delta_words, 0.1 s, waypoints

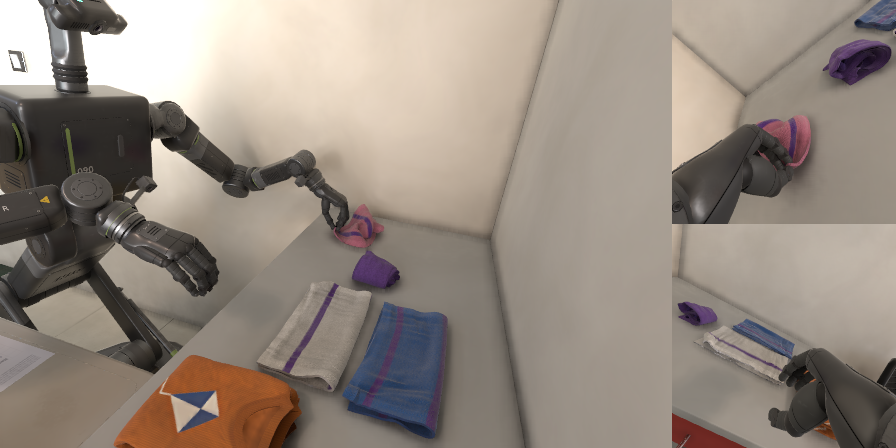R -216 379 565, 38 92 10, 89 -33 -32, 40, tips 15 19 124, 21 74 125, 4 74 125, -13 75 122, -28 76 110. L 37 470 1068, 9 100 -2, -99 9 13, 0, tips 17 -44 122, 21 -60 126, 4 -56 124, -13 -54 122, -28 -56 109. Base. Camera 1304, 4 40 92, 100 -9 0

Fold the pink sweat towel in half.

R up 2 tipaway 0 close 1t500501500i500500500m500500500r500500500l501498500 L right 5 up 15 away 5 tipleft 1 open 1t501484493i499514495m500504498r500502500l500500500
